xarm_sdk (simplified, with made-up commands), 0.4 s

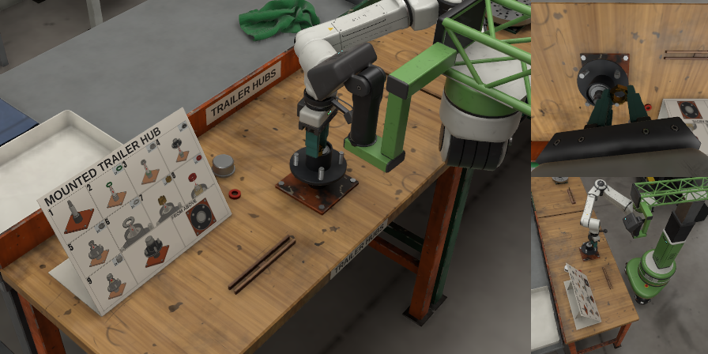R 682 24 167, 0 0 -100, -24 97 0, 29. Base. Camera -146 1054 1280, 51 -53 -68, -72 -69 0
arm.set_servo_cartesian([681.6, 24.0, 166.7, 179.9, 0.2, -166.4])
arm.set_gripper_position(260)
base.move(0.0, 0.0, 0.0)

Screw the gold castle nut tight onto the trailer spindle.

arm.set_servo_cartesian([699.4, -9.2, 181.2, 179.9, 0.2, -144.1])
arm.set_gripper_position(180)
